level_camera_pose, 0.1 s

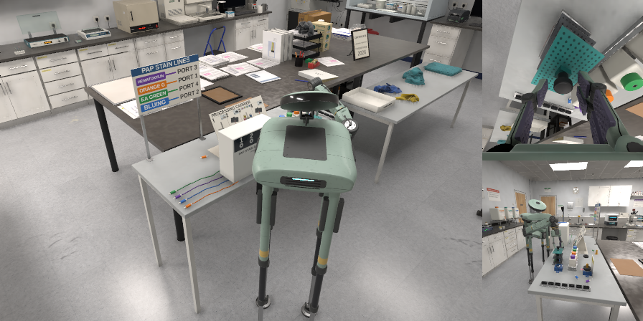R 458 970 2028, 10 93 36, -96 0 28, 48. Base. Camera 2023, 0 55 83, 100 1 0
R615742757510593536404500528048 B500500500

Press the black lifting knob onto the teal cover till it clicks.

R614743757510593536404500528051
